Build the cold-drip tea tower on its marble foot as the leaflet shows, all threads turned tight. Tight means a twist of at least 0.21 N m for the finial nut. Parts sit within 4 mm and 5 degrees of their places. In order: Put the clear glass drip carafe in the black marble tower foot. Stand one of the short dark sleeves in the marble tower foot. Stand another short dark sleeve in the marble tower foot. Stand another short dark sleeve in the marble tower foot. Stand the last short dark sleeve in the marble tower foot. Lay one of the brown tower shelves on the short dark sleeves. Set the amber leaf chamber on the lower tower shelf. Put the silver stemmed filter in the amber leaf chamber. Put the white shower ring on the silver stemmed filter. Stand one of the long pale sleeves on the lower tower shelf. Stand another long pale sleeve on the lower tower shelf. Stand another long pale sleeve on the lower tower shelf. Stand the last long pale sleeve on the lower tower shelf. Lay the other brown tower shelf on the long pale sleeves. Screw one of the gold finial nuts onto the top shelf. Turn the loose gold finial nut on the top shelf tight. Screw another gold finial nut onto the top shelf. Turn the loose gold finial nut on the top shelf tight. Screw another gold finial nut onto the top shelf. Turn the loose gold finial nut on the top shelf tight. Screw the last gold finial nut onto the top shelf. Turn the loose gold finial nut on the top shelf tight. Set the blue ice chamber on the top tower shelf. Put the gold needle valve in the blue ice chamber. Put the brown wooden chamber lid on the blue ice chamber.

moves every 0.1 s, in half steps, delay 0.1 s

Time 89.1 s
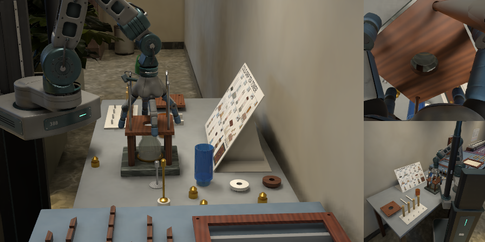C521 R476642634500600500597500524160t500412657i588500657m500591657r410500657e426527617

R500402500t500513501i487500501m500486501r514500501
R500394500t500512500i488500500m500487500r513500500e440492472
R499392498t500511500i489500500m500488500r512500500
R499392498t500511500i489500500m500488500r512500500
R501398502t500511500i489500500m500488500r512500500
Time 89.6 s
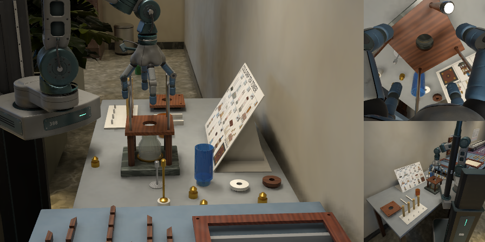C521 R475617633500600500597499524127t500428658i573500658m500574657r426500657e413525611

R501410502t500511500i489500500m500488500r512500500
R500424504t500511500i489500500m500488500r512500500
R500442521t500501500i497500500m500497500r503500500
R501460546t500511498i483500498m500482498r518500498
R499476574t500502500i496500500m500496500r504500500
